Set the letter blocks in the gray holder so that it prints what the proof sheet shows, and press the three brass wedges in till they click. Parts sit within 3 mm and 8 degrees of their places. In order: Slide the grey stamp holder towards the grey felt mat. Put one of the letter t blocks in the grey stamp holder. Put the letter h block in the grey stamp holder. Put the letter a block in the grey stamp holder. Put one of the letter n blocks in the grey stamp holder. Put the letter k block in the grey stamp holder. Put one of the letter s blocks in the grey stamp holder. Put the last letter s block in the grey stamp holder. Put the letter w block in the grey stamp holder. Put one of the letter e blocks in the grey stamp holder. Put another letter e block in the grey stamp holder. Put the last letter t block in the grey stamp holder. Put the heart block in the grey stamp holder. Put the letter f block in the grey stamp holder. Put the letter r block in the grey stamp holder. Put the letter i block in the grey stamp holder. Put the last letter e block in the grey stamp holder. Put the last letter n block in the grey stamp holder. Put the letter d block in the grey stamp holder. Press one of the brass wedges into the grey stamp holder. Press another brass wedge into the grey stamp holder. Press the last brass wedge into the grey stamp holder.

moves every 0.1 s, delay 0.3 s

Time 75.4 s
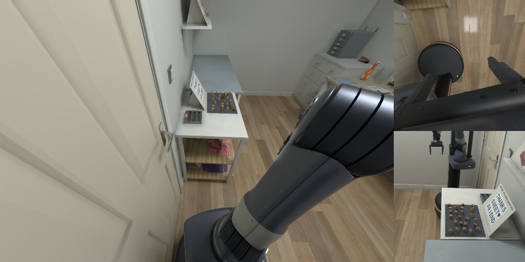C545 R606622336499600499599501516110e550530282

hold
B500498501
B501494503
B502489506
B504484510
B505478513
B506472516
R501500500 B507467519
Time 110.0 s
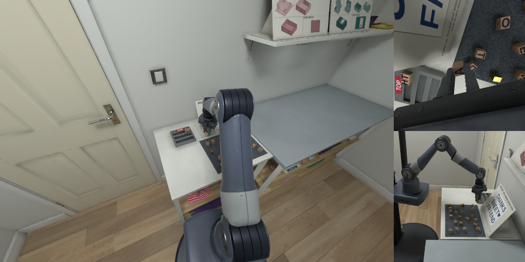C545 R511657404498600504579504438021e523554330

R451501523501521503500
R458503522501516502500
R468505518501511502500
R478506513500507501500
R490504506
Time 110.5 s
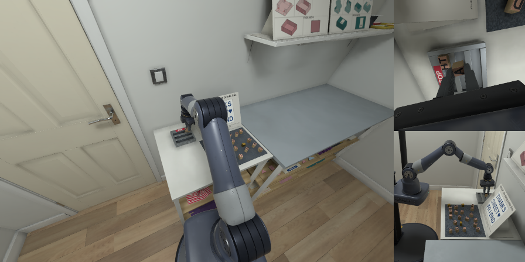C545 R482658415498600506544506411021e509568337

hold
R501499499501500501500
hold
hold
hold
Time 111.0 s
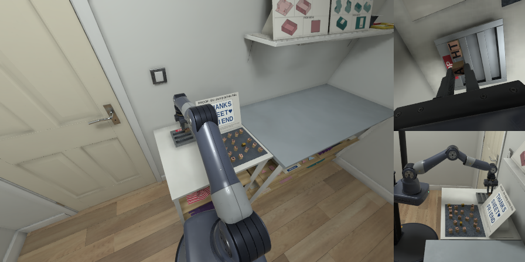C545 R476660419497600506538507408021e506574340

hold
R502499500
R503499500
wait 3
R501506499
R501512500
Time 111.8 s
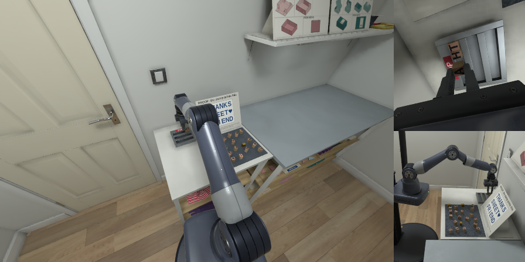C545 R476660419497600506538507408021e506574340

R501513500
R501509500
R501506499
R501504498
R501502498
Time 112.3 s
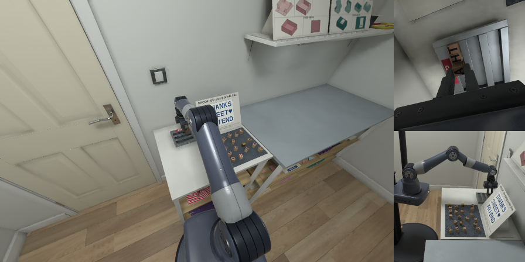C545 R476665419497600506538507408021e506576341

R501501498
R501504499496500498500
R502508500493500497500
R503509500495500498500
R503505500
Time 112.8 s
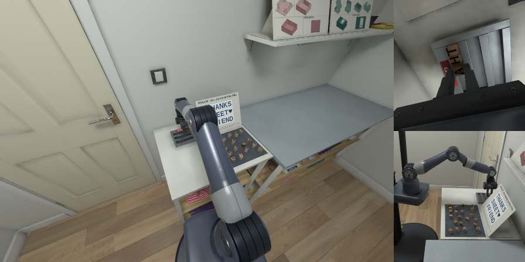C545 R476667419498600505539505408021e505578342

hold
hold
R502501499499500500510
R502501499499500500508
hold
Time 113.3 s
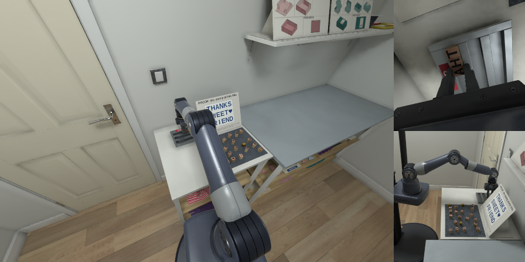C545 R477669419500600501539501408021e505582344

hold
R501491499501500500505
R503477497
R513472488500498500500
R529478475500496500500
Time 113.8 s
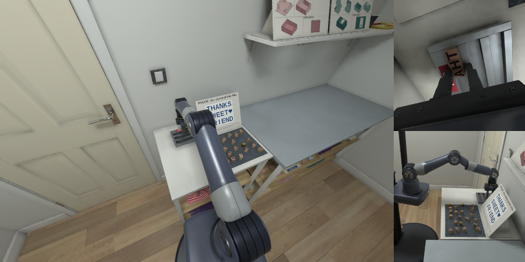C545 R477668419500600500539500408029e505582344

R541487465500495500500
R545495460500493500500
R545500460500492500500
R546501459500492500500
R546501459499492499500
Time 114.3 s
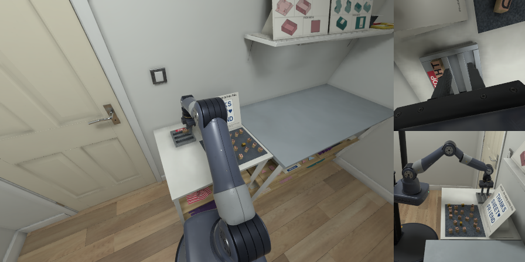C545 R493659406500600501546501411034e514561333

R546501459499492499500
R546501459500493500500
R546501459500495500500
R544502461499497499500
R539504466
